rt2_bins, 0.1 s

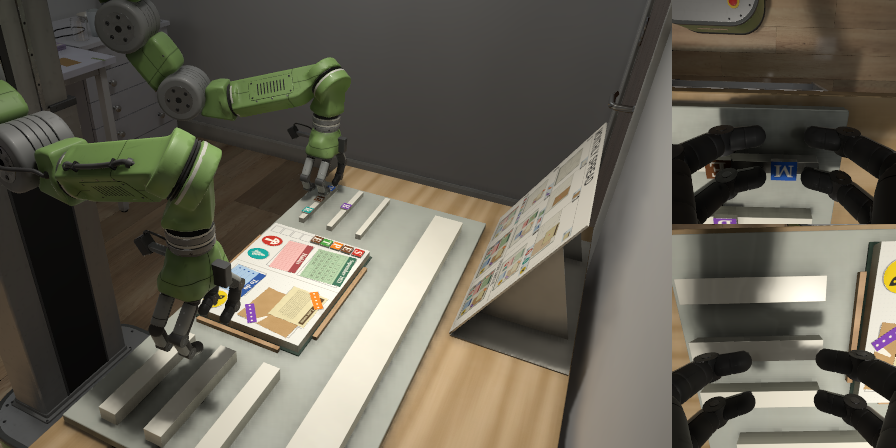R 548 -246 104, 0 0 -100, -1 100 0, 47, tips 18 -31 131, 18 32 131, -18 32 130, -18 -31 131. L 445 338 26, 0 0 -100, -1 100 0, 27, tips 19 22 131, 18 -22 130, -18 -22 130, -18 22 131. Base. Camera 946 -702 657, -35 77 -53, 90 43 5

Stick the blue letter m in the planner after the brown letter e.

0 128 128 128 128 128 128 159 128 128 128 128 128 128 128 128 128 128 128 128 128 128 128 128 128 128 217 128 127 128 128 129 128 128 129 128 128 127 128 128 128 128
